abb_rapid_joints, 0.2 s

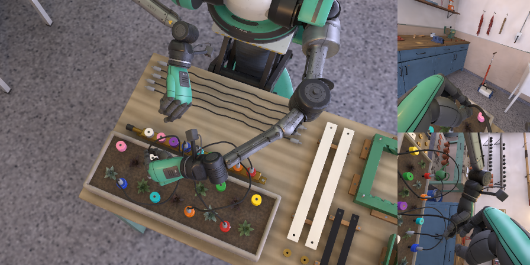R joints 147 37 -107 115 69 -66 22, 539 -65 351, 61 -42 -67, 64 76 10, 6, tips 15 32 124, 16 62 126, 7 44 74, -10 40 67, -21 40 59. L joints 103 16 -81 50 137 -55 1, 638 -79 277, -37 -69 -62, -82 56 -13, 0, tips 18 -39 125, 21 -52 126, 6 -45 63, -10 -43 56, -22 -42 51. Torso joints 206. Base. Camera 903 270 1413, -31 -20 -93, -40 92 -7
T_ROB_R: MoveAbsJ [146.9,37.1,-106.7,115.2,69.1,-65.6,22.4], vmax, fine, tool0;
T_ROB_R: g_MoveTo 5.7;
T_ROB_R: Set_thumb [15.0,32.0,124.3];
T_ROB_R: Set_index [15.8,61.6,125.6];
T_ROB_R: Set_middle [6.7,43.9,74.0];
T_ROB_R: Set_ring [-9.8,39.8,66.5];
T_ROB_R: Set_little [-21.1,39.5,59.1];
T_ROB_L: MoveAbsJ [103.1,16.5,-81.2,50.3,136.5,-54.9,1.1], vmax, fine, tool0;
T_ROB_L: g_MoveTo 0.0;
T_ROB_L: Set_thumb [17.9,-39.4,124.8];
T_ROB_L: Set_index [20.9,-51.7,126.0];
T_ROB_L: Set_middle [6.5,-45.0,62.6];
T_ROB_L: Set_ring [-10.4,-42.5,56.1];
T_ROB_L: Set_little [-21.9,-41.7,51.2];
Set_torso [206.1];
Set_base [0.0,0.0,0.0];

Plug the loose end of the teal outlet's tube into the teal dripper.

T_ROB_R: MoveAbsJ [146.2,43.0,-105.5,116.2,72.2,-66.3,25.3], vmax, fine, tool0;
T_ROB_R: Set_thumb [15.1,32.2,123.9];
T_ROB_R: Set_index [15.4,62.1,125.1];
T_ROB_R: Set_middle [6.6,44.1,73.4];
T_ROB_R: Set_little [-21.4,39.6,58.5];
T_ROB_L: MoveAbsJ [103.5,18.0,-81.9,53.3,135.7,-52.5,3.6], vmax, fine, tool0;
T_ROB_L: Set_thumb [16.7,-55.3,119.4];
T_ROB_L: Set_index [19.8,-36.6,120.1];
T_ROB_L: Set_middle [6.5,-44.7,63.2];
T_ROB_L: Set_ring [-10.6,-42.1,56.4];
T_ROB_L: Set_little [-21.4,-41.6,51.3];
